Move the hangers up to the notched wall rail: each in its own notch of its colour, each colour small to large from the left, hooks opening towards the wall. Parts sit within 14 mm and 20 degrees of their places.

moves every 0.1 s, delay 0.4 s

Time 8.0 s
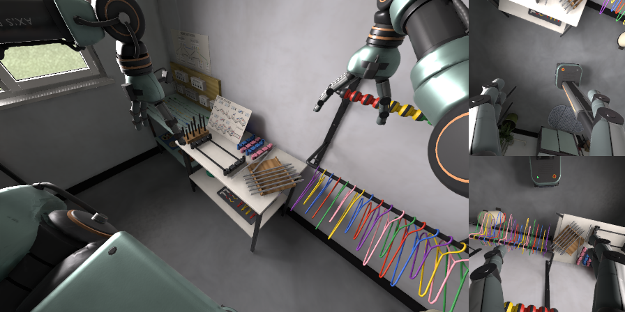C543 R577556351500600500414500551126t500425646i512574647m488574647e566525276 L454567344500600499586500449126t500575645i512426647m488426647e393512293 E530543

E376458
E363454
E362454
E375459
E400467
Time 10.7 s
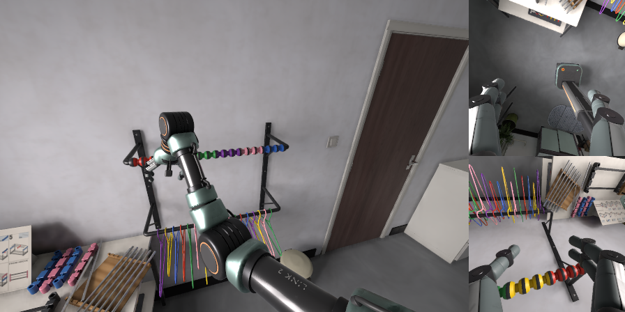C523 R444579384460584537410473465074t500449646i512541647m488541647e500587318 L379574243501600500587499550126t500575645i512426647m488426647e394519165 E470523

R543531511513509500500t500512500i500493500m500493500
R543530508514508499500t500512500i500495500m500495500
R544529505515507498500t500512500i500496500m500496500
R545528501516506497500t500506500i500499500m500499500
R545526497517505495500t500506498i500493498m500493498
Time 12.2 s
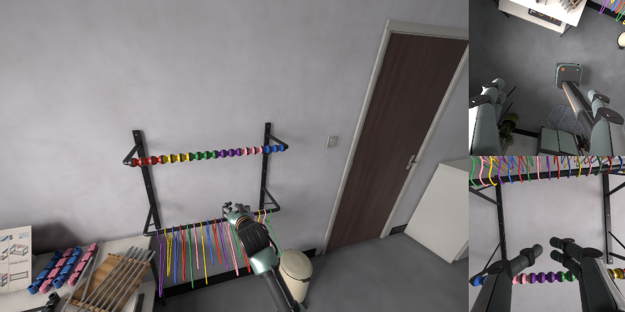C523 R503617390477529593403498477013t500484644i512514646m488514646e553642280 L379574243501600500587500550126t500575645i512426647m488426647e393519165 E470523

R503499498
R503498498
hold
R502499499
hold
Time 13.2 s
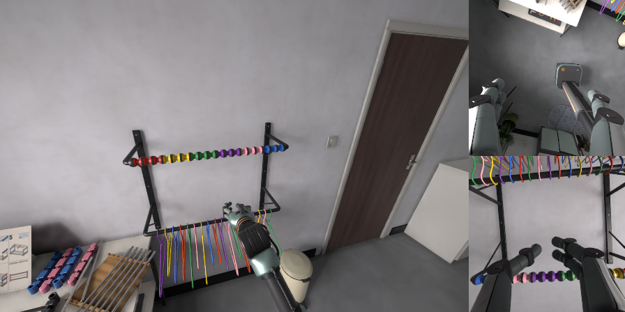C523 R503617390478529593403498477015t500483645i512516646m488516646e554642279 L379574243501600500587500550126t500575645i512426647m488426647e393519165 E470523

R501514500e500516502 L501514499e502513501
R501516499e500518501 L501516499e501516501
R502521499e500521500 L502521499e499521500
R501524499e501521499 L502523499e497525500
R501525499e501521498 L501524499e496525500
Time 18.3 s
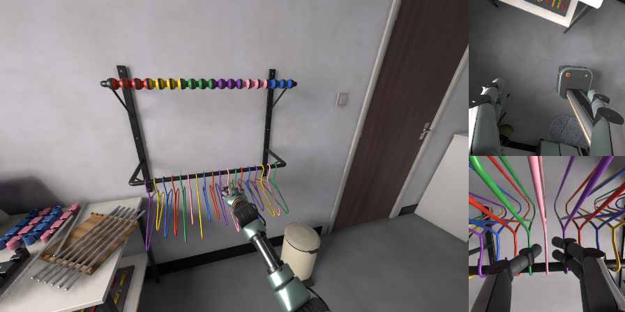C523 R499619425475519595403500475015t500483645i512516646m488516646e549632303 L379574243501600500587500550126t500575645i512426647m488426647e393519165 E470523

hold
hold
hold
R500499500 L501499499
R500499501
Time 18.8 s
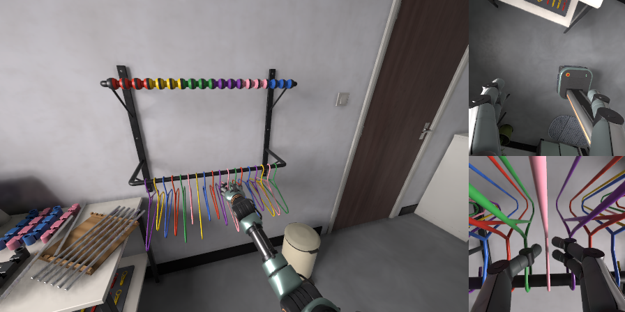C523 R497621433474517595403500474015t500483645i512516646m488516646e546629308 L379574243501600500587500550126t500575645i512426647m488426647e393519165 E470523

hold
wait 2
R499500506500501501500t500504500i500496500m500496500
R498500511501501501500
R498500509t500504500i500496500m500496500
Rt500504500i500496500m500496500
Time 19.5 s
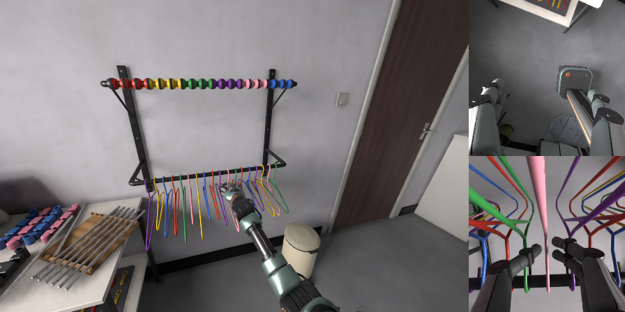C523 R497621433474517595403500474015t500483645i512516646m488516646e546629308 L379574243501600500587500550126t500575645i512426647m488426647e393519165 E470523

Rt500504500i500496500m500496500
Rt500504500i500496500m500496500
Rt500499500i500498500m500495500
Rt500501499m500499499
R501498499t500505497i500497498m500497498
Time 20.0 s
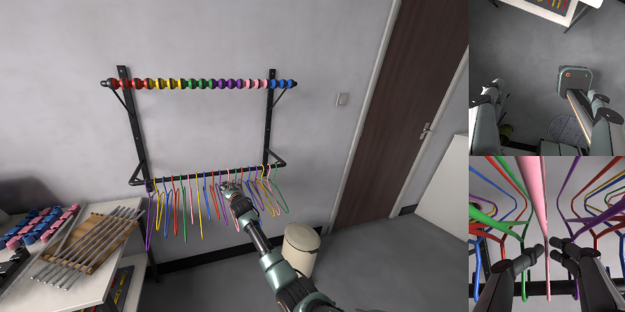C523 R496621437475516596403500475006t500488645i512511646m488511646e544627310 L379574243501600500587500550126t500575645i512426647m488426647e393519165 E470523

R501492497t500508497i500496498
R502485495t500506498
R504479492m500497499
R505477488
R506480482
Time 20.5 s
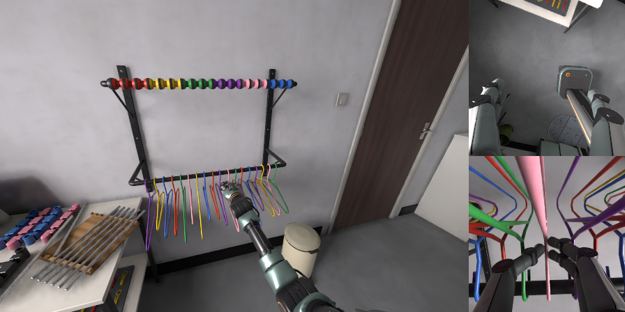C523 R496621436475516596403500475003t500489645i512509647m488509646e544627310 L379574243501600500587500550126t500575645i512426647m488426647e393519165 E470523

R507483475
R509482470497500500500
R510477467495500500500
R512470465493499499500
R514465463491498498500
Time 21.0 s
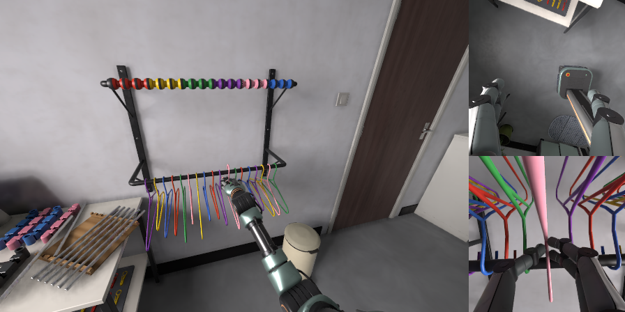C523 R498611431475516596403500475002t500490645i512509646m488509646e547629309 L379574243501600500587500550126t500575645i512426647m488426647e393519165 E470523

R515462462490497498500
R516460464490497498500
R517457466490497498500
R518455470491497498500
R518452474492497498500
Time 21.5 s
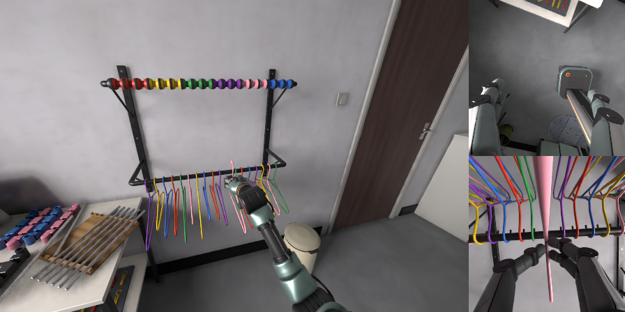C523 R503598412474526593404499473002t500490645i512509646m488509646e555630307 L379574243501600500587500550126t500575645i512426647m488426647e393519165 E470523

R519449479494497499500
R519448488
R521447498500499500500
R521449510503499501500
R521451519505501502500
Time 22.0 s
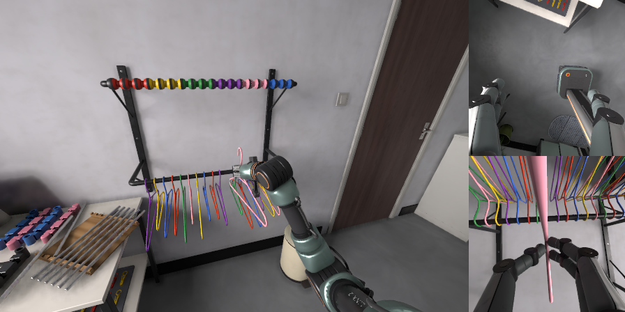C523 R511575395470543585405498468002t500490645i512509646m488509646e566616321 L379574243501600500587500550126t500575645i512426647m488426647e393519165 E470523

R520455525506502502500
R520457529507502502500
R520459532507503502500
R519461533508503502500
R517462534508503502500
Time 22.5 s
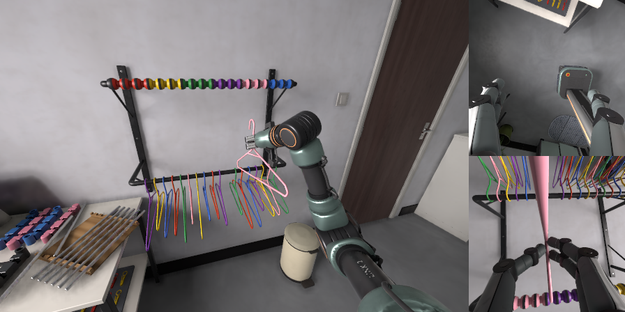C523 R522548396468541585406497466002t500490645i512509646m488509646e572595333 L379574243501600500587500550126t500575645i512426647m488426647e393519165 E470523

R517463536508503501500
R514464537508503501500m500495498
R511467537508504502500
R506475534507503501500
R501483528506502501500
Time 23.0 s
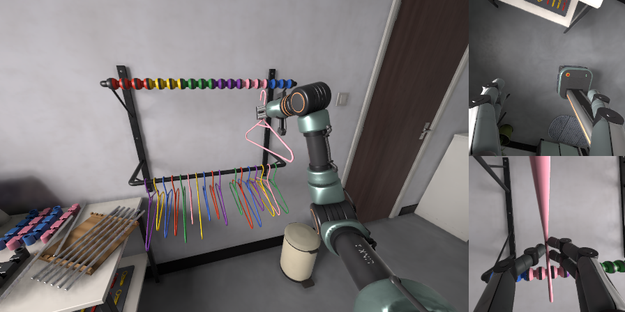C523 R532526414471529591405498470002t500490645i512509646m488509646e567583338 L379574243500600500587500550126t500575645i512426647m488426647e393519165 E470523

R499491515
R500496504
hold
hold
hold
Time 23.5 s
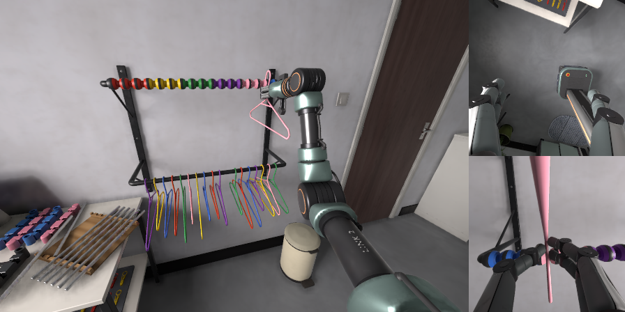C523 R537511433475517595403499474002t500490645i512509646m488509646e558571341 L379574243501600500587500550126t500575645i512426647m488426647e393519165 E470523

hold
R496500511499500500500
R492500522498500500500
R492502521498500499500
R495506515498500499500
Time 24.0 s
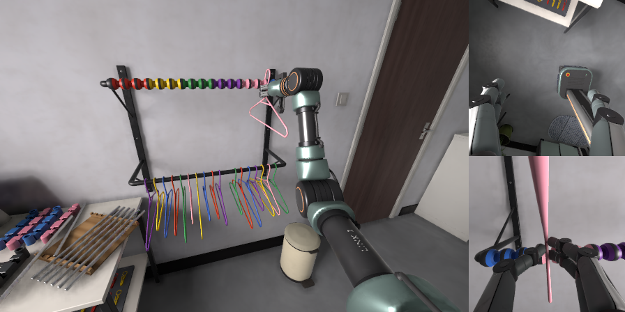C523 R537510435475516596403499475002t500490645i512509646m488509646e557570341 L379574243501600500587500550126t500575645i512426647m488426647e393519165 E470523

R498512510
R500516506
R500517504
R500513502
R500506500
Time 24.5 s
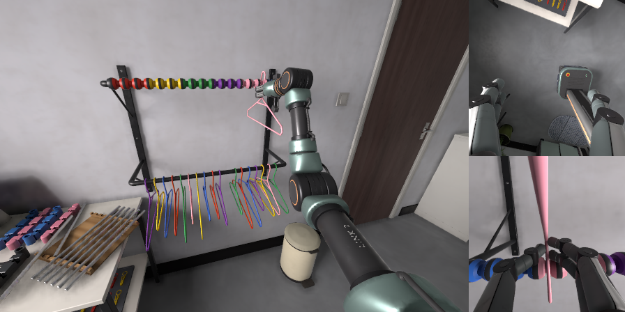C523 R534512444475520595403499475001t500490645i512509646m488509646e552565342 L379574243501600500587500550126t500575645i512426647m488426647e393519165 E470523

hold
R501499498
hold
Rt500504499i500497499m500497499
Rt500501500i500499500m500499500
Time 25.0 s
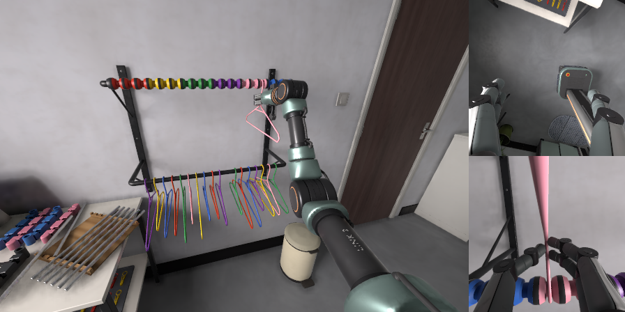C523 R533520446475520595403499475001t500490645i512509646m488509646e553570341 L379574243501600500587500550126t500575645i512426647m488426647e393519164 E470523

Rt500499500i500501500m500501500
Rt500498500i500502500m500502500
Rt500497500i500503500m500503500
Rt500496500i500505500m500504500
Rt500496500i500505500m500505500
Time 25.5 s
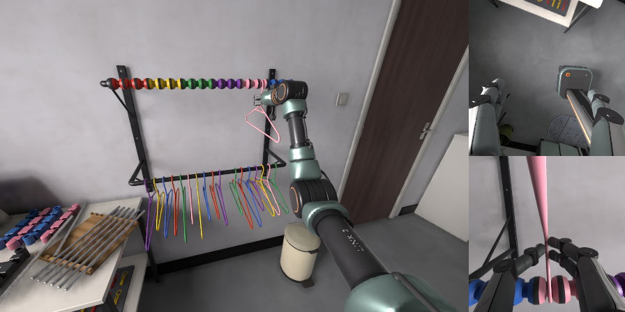C523 R533520446475520595403499475002t500490645i512509647m488509646e553570341 L379574243501600500587500550126t500575645i512426647m488426647e393519165 E470523

Rt500497500
Rt500498500
hold
Rt500499500m500501500
hold
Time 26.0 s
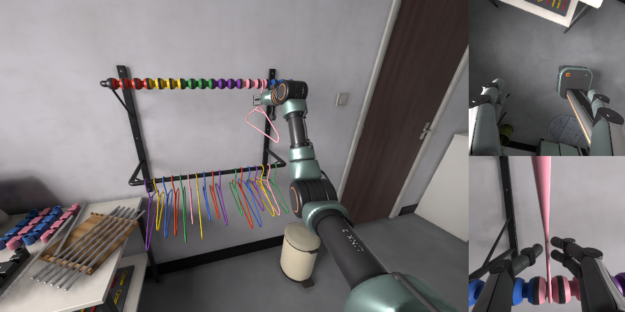C523 R533520446475520595403499475011t500485645i512514647m488513646e553570341 L379574243501600500587500550126t500575645i512426647m488426647e393519165 E470523

hold
hold
hold
R501498498
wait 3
R503498491
R505496483
R508494475
R506494470
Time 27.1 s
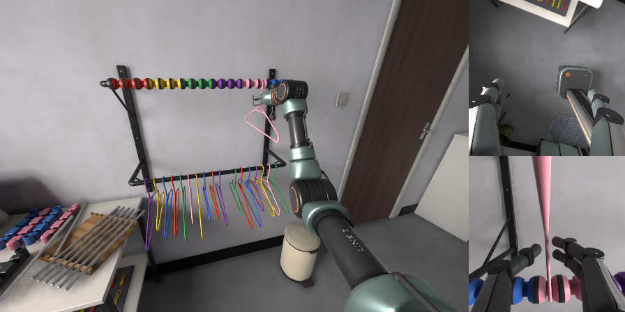C523 R533520446475520595403499475016t500483645i512516647m488516646e553570341 L379574243501600500587500550126t500575645i512426647m488426647e393519165 E470523

R494501471499501500500
R479511476499502500500
R468523479499502500500
R465532481500502499500
R471538485500502499500
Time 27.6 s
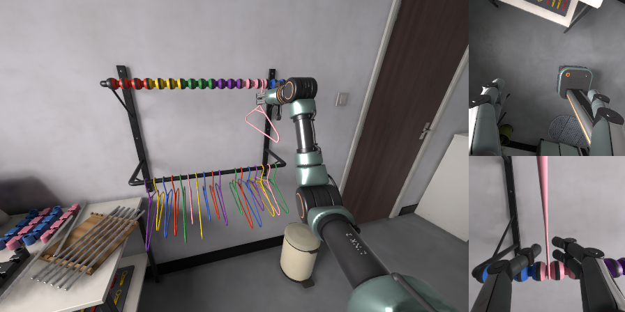C523 R535518435476520595403499475016t500483645i512516647m488516646e558574341 L379574243501600500587500550126t500575645i512426647m488426647e393519165 E470523

R478543489500502500500
R488547493
R495551497
R502553500501500500500
R507551502
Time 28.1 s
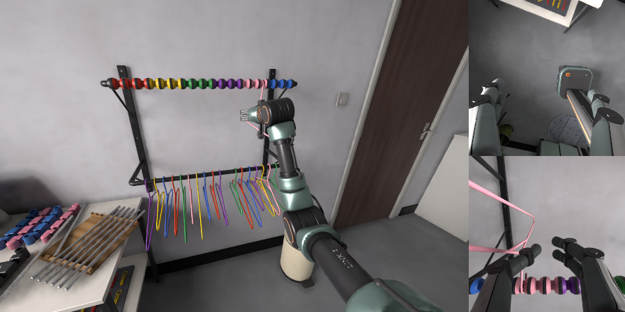C523 R519534425480521596402500479016t500483645i512516647m488516646e551590337 L379574243501600500587500550126t500575645i512426647m488426647e393519165 E470523

R511550503
R514550503
R515549504501499501500
R516549506
R516550507
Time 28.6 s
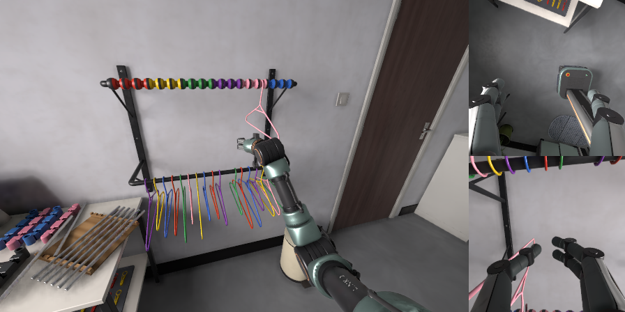C523 R518563425481520596402500480016t500483645i512516647m488516646e558609327 L379574243501600500587500550126t500575645i512426647m488426647e393519165 E470523

R516550507501499500500
R516549509
R516549512
R513546515500499500500
R509543518
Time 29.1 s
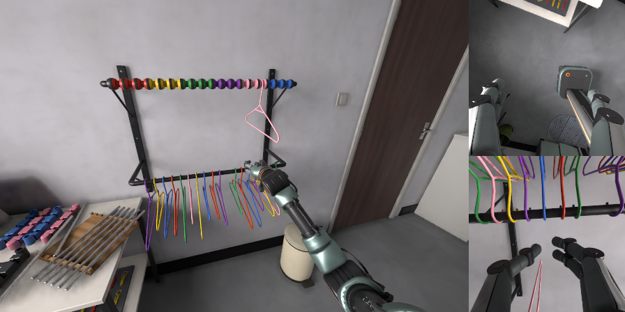C523 R526590428479518596402499479016t500483645i512516647m488516646e575618316 L379574243501600500587500550126t500575645i512426647m488426647e393519165 E470523

R504533521501499500500
R501523521
R500510512
hold
hold
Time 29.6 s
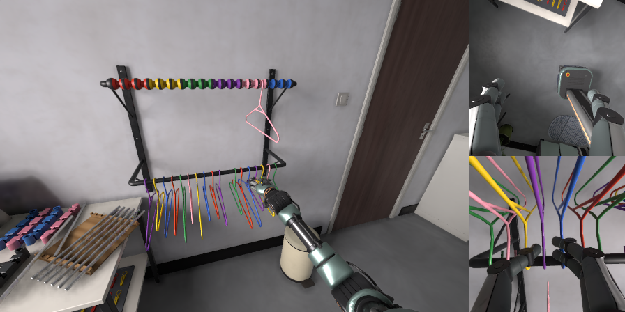C523 R532616437478518596403500477016t500483645i512516647m488516646e579622310 L379574243501600500587500550126t500575645i512426647m488426647e393519165 E470523

hold
hold
hold
R500499500
R500498500
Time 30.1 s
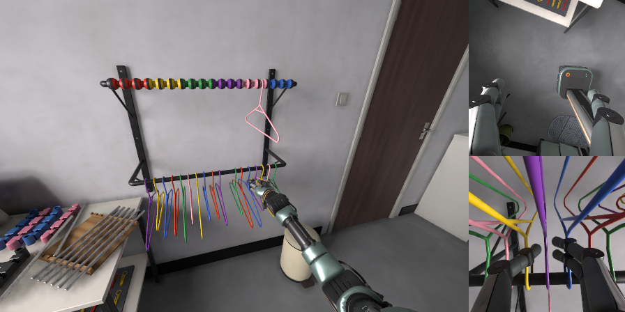C523 R532620441477517596403500477016t500483645i512516647m488516646e574623312 L379574243501600500587500550126t500575645i512426647m488426647e393519165 E470523

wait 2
R501499500
hold
R500500503t500505500i500495500m500495500
R499501511501501500500
R499501512t500505500i500495500m500495500
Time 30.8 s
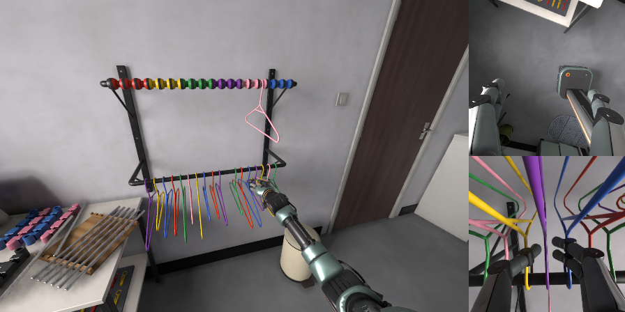C523 R532620441477517596403500477016t500483645i512516647m488516646e573622312 L379574243501600500587500550126t500575645i512426647m488426647e393519165 E470523

R499500506t500505500i500495500m500495500
Rt500505500i500495500m500495500
R501499499t500505500i500495500m500495500
Rt500502499i500498499m500499499
Rt500505497i500496498m500496498
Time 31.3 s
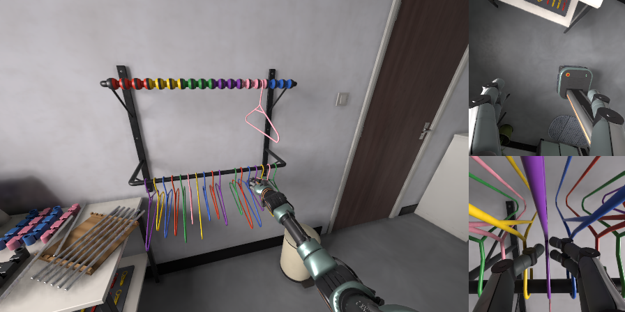C523 R532621446478516596402500478006t500488645i512511647m488511647e570621314 L379574243501600500587500550126t500575645i512426647m488426647e393519165 E470523

Rt500506496i500495497
R501495498t500507497m500495498
R501488496
R502481493499500500500
R503477490499499500500
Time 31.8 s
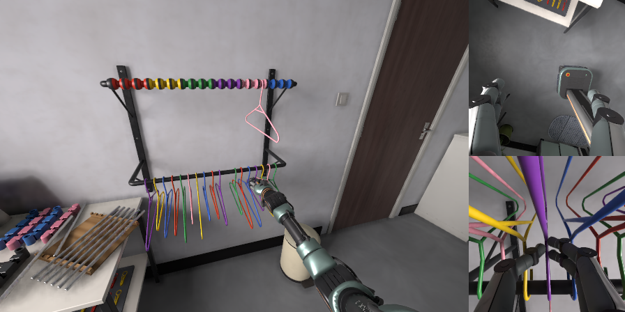C523 R532621446478516596402500478002t500490646i512509647m488509647e569621315 L379574243501600500587500550126t500575645i512426647m488426647e393519165 E470523

R505478484
R507482477499499500500
R507482472498500500500
R506480469497501500500
R506475465495502499500
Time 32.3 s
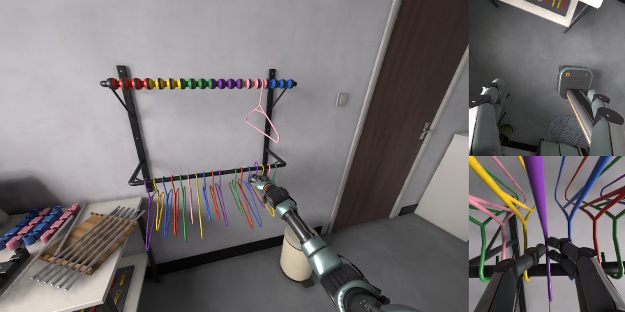C523 R533613442477517596403500477001t500491645i512509647m488509647e573620314 L379574243501600500587500550126t500575645i512426647m488426647e393519165 E470523

R505470462492503498500
R504465461491504498500
R502461461492504498500
R499459465493504498500
R495455471494503498500
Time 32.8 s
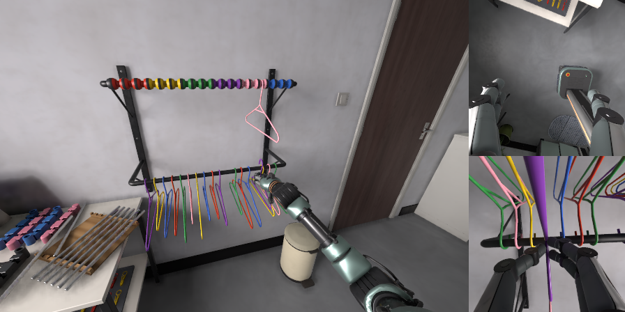C523 R536602426480524595402499479001t500491645i512509647m488509647e589617309 L379574243501600500587500550126t500575645i512426647m488426647e393519165 E470523

R489453477496502499500
R483453484
R478453491
R475454497502500500500
R473456501503499500500
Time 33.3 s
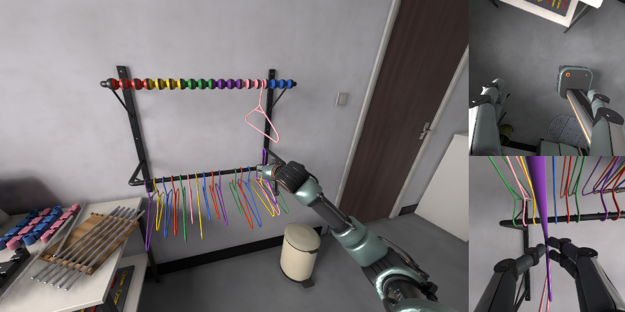C523 R535581408487537592401501486001t500491645i512509647m488509647e596605314 L378574243500600500587500550126t500575645i512426647m488426647e393519165 E470523

R472457504503499501500
R473457506504499501500
R472456507505498501500
R472456508505498501500
R473458509504498501500
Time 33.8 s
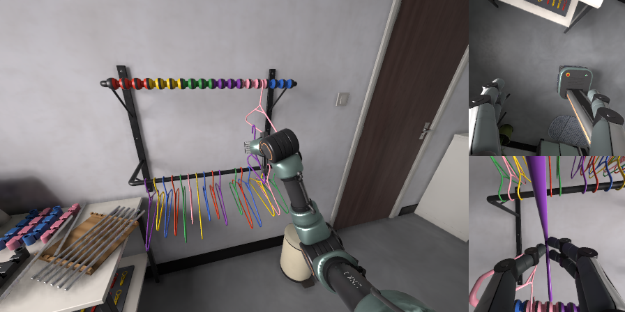C523 R521556405486535592401501485001t500491645i512509647m488509647e562607328 L379574243500600500587500550126t500575645i512426647m488426647e393519165 E470523

R473458510504498501500
R473457512505498502500
R473459514505497502500
R475462515505497501500
R478466517505498501500m500494498
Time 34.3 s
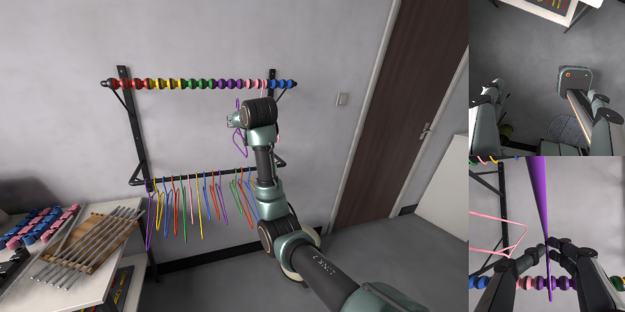C523 R506533410482528594402500481001t500491645i512509647m488509647e533593334 L379574243501600500587500550126t500575645i512426647m488426647e393519165 E470523

R484474519504498502500
R491484516
R498494507
hold
R502499499501500500500
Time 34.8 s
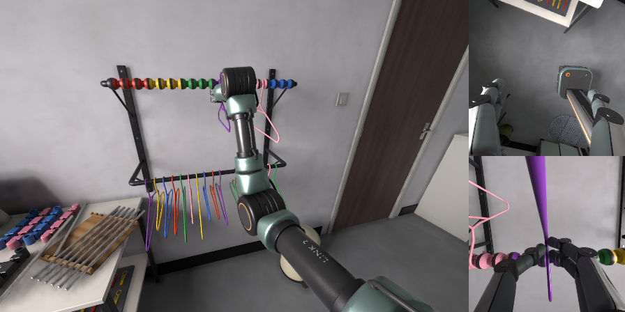C523 R492514418478521595403500477001t500491645i512509647m488509647e520574334 L379574243501600500587500550126t500575645i512426647m488426647e393519165 E470523

hold
hold
hold
hold
R503500499
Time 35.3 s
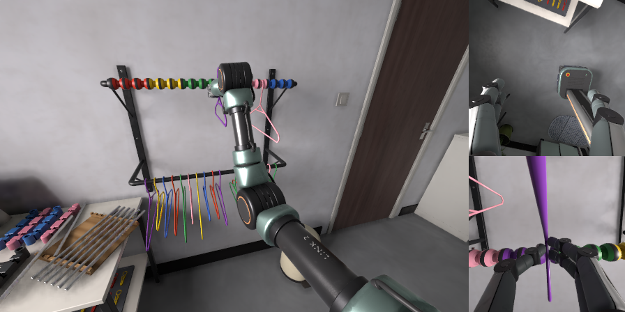C523 R489510423476519595403499476001t500490645i512509647m488509647e519569335 L379574243501600500587500550126t500575645i512426647m488426647e393519165 E470523

hold
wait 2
R499499511
R496501522500499500500
R496504522
R497507515
